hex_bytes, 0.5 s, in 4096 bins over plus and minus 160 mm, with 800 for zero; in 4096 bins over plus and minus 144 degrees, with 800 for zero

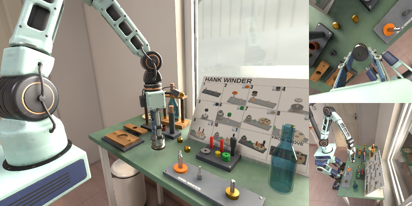R -13 298 587, 0 100 0, 20 0 -98, 53. Base. Camera 1157, -2 27 96, 100 8 0

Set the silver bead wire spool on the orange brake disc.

968BDE5098068047D1A4C800800800
